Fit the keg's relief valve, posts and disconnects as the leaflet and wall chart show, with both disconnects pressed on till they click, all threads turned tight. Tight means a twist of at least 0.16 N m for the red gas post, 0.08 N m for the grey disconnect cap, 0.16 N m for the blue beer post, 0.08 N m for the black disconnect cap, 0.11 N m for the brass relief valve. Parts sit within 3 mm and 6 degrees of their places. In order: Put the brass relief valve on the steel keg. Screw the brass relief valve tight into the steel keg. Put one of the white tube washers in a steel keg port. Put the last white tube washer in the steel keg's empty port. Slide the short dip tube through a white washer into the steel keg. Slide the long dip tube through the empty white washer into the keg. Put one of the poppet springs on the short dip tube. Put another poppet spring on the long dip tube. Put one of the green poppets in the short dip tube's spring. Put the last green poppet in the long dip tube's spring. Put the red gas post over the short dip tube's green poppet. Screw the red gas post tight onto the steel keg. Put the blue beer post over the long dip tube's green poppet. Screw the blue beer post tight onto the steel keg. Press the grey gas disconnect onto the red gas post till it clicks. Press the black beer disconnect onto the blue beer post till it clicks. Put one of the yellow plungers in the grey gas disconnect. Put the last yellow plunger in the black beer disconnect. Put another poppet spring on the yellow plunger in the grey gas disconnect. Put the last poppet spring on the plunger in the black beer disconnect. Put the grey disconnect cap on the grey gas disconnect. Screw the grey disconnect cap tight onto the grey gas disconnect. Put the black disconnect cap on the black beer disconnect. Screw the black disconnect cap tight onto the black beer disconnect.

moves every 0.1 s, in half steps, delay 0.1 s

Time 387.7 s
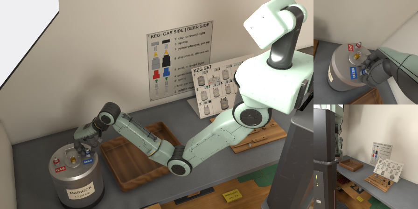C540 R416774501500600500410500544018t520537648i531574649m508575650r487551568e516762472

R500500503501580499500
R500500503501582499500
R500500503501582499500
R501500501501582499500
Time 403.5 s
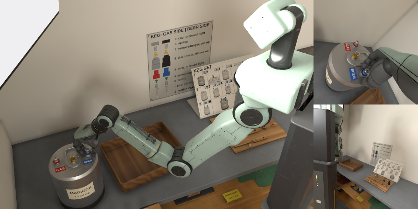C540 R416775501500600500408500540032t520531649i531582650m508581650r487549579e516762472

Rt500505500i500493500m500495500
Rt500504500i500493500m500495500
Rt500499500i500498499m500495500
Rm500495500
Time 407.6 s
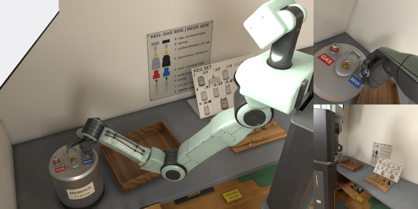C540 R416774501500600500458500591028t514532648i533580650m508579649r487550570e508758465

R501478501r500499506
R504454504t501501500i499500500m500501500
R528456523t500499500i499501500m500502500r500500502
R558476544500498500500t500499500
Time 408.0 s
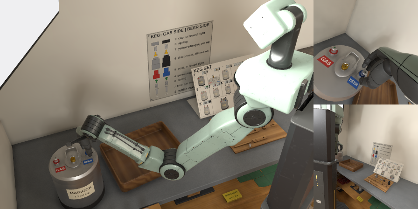C540 R416770502500600500458500591034t519530649i531583650m508582650r487548579e506756465

R575500557499496499500
R581516562499496499500
R580522564501496499500
R580524564501496499500
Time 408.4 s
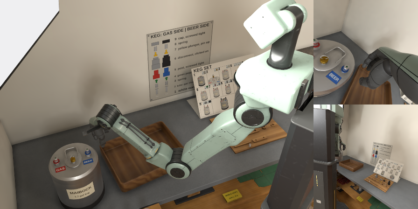C540 R431768513500600500456500590036t519529649i530584650m508584650r487548580e516762470

R580524561
R583524561500498500500
R581524562500496500500
R581524562501496499500
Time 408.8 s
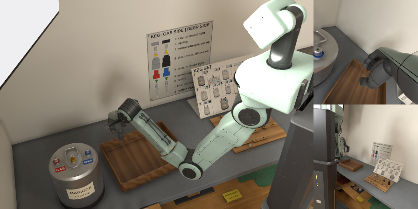C540 R452774529499600500453500588036t519529649i530584650m508584650r487548580e533770475

R581522562501496499500
R580522561
R581524562500498500500
R583524561500496500500
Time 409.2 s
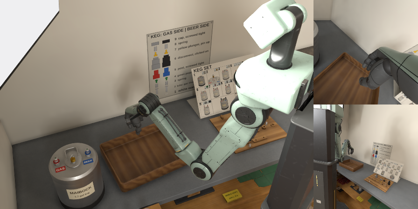C540 R468779541500600500451500587036t519529649i530584650m508584650r487548580e542773476

R584524559
R585522555501498499500
R586520553501496499500
R589522550
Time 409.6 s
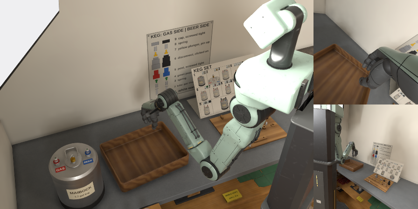C540 R486784554500600500448500586036t519529649i530584650m508584650r487548580e552775477

R589522548500498500500
R592522545500496500500
R594520542501496499500
R594518539501498499500
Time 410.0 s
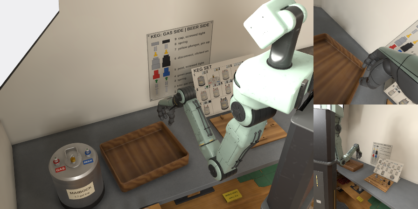C540 R507789565499600499445500584036t519529649i530584650m508584650r487548580e560776477

R595520537501498499500
R595520537501496499500
R595520537
R595520537499498499500
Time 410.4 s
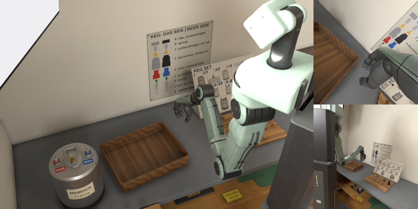C540 R531793575499600500443500582036t519529649i530584650m508584650r487548580e567776478

R595518537499496499500
R595518537501496499500
R595518537501498499500
R595518537501498499500
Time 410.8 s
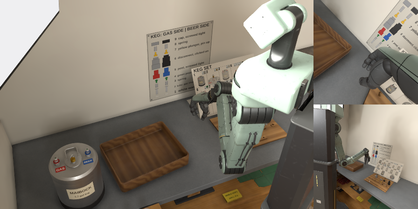C540 R550797582499600500441500580036t519529649i530584650m508584650r487548580e571775483

R594520536501496499500
R595520537
R595518537499498499500
R595518537499496499500
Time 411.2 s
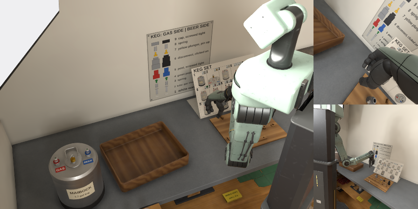C540 R571802591499600500439499579036t519529649i530584650m508584650r487548580e577773490

R595518537501496499500
R594520536
R579528528501498499500
R559540521
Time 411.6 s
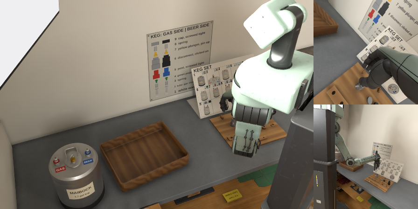C540 R593806599499600500437500577036t519529649i530584650m508584650r487548580e587767500

R530540511501498499500
R509530505
R500518500
hold
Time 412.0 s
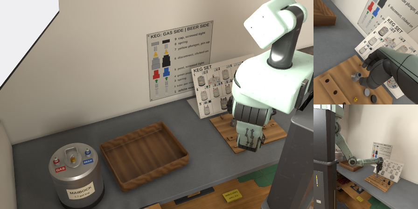C540 R601814602499600500435500576036t519529649i530584650m508584650r487548580e591764504

hold
hold
hold
R496520502
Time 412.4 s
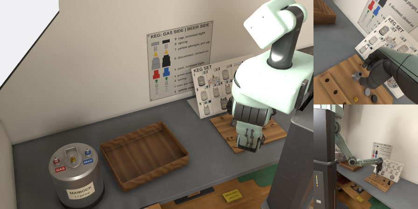C540 R601815602500600500436500576036t519529649i530584650m508584650r487548580e591765503

R493538505
R496544504
R499540504
R499530501
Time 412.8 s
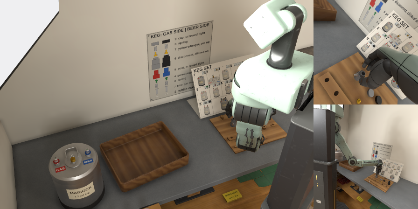C540 R600824603500600500435500576036t519529649i530584650m508584650r487548580e591764504

R499518499
R499508499
hold
R500500500
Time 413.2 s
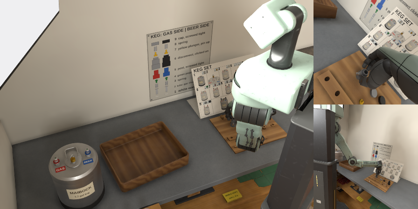C540 R600827603500600500436500576036t519529649i530584650m508584650r487548580e590764504

Rt500502500i500497500m500498500
Rt500505500i500494500m500494500
Rt500505500i500494500
Rt500505500i500494500m500494500
Rt500504500i500494500m500494500
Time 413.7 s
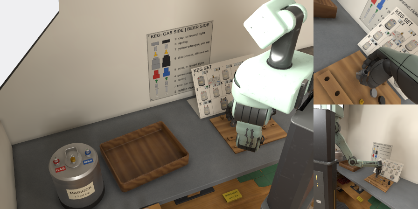C540 R600827603500600500436500576027t519533649i530578650m508579650r487548580e590764504

Rt500499500i500496500m500494500
Ri500499500m500494500
Ri500500499m500494499
Rt501506499i500496499m500498499
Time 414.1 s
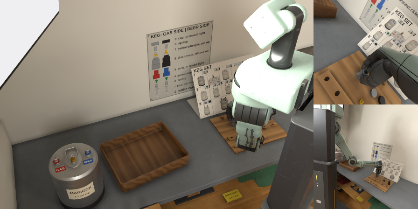C540 R600827603500600500436500576022t519532649i531575651m508572651r487548580e590764504

Rt501514497i499492498m500497498r500501497
Rt501515496r500500496
Rt501515496i499492498m500494497
Rt502515496i499491497r500500497
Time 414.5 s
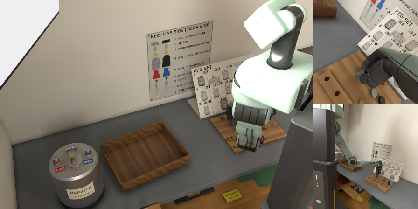C540 R600827603500600500436500576019t519534649i531574650m508572650r487549577e590764504

Rm500493497r500500497
Rt502515496r500500497
Rt502516496i498491497r500501497
R500496500t502517496m499493497r500501497
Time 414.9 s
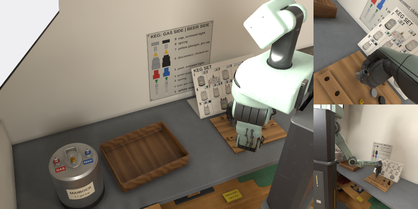C540 R600827603500600500436500576019t519535648i532573650m508571650r487549573e590764504

R499490499i498490497r500501497
R496470496r500501497
R485454492t503518495m500492497
R455452478500496500500t503519494i498489496m500492496r500501498
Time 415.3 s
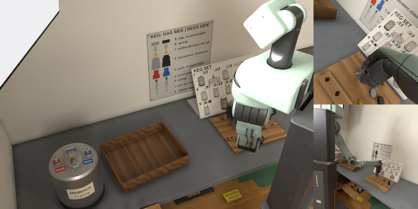C540 R600824603500600500436500576019t519535649i531574650m508571650r487550569e590765503

R424456462500494500500t503521494i498488496m500491496r500501499
R411460452497492500500m499491496
R407464451497492500500
R408466452499492501500
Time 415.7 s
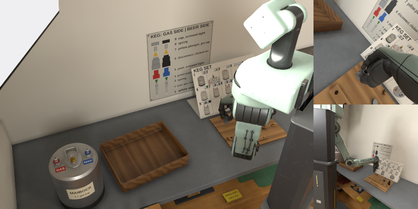C540 R586813595501600500433500574018t519535649i532573650m508571650r487551567e583770496

R408466452499490501500
R408466452499490501500
R408466452499492501500
R408466453499492501500
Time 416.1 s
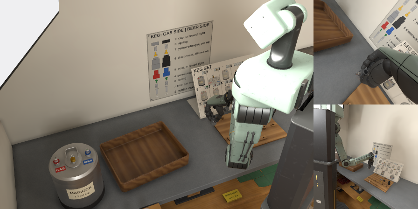C540 R565806585501600500428500569018t519535649i532573650m508571650r487551567e576774486

R407466454499492501500
R407466451499492501500
R408464452499492501500
R408464453499490501500
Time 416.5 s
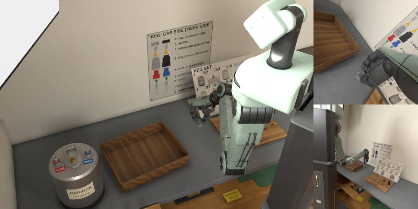C540 R545798574501600501424501565018t519535649i532573650m508571650r487551567e570776480

R408466453499490501500
R408466453499492504500
R408466452500492503500
R408464452499492501500
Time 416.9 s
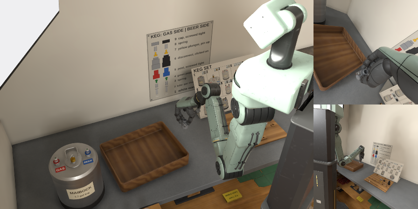C540 R522789562501600501420500559018t519535649i532573650m508571650r487551567e565777476

R408464453499492501500
R410466454499492501500
R410466454499490501500
R410464454499490501500
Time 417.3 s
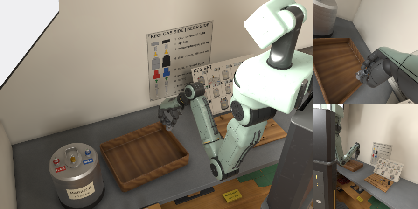C540 R504782553501600500416501555018t519535649i532573650m508571650r487551567e560776477

R408464453499492501500
R408464453499492501500
R408464453500492503500
R410464454500492503500
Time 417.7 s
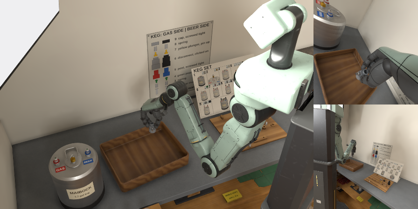C540 R483774542501600500413501549018t519535649i532573650m508571650r487551567e551774481

R410464454499492501500i497487496m500492497
R410464454499492501500
R408466453500492500500
R408468453500490500500
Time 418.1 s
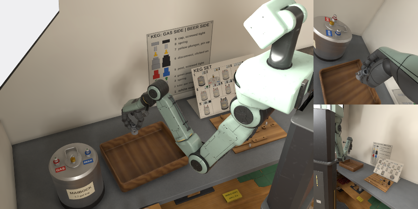C540 R463766531501600500410500544018t519535649i531574650m508571650r487551567e538770483

R408468453500490503500
R407470451500492503500
R407472451499492501500
R407476451499492501500
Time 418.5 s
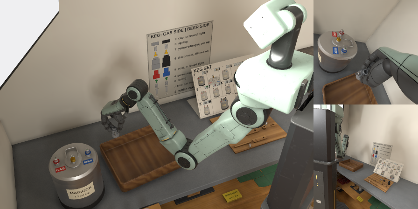C540 R442759521501600500407501538018t519535649i531574650m508571650r487551567e523763483

R407480451500492503500
R407482451500492503500
R407482451500492503500
R407484451500492503500
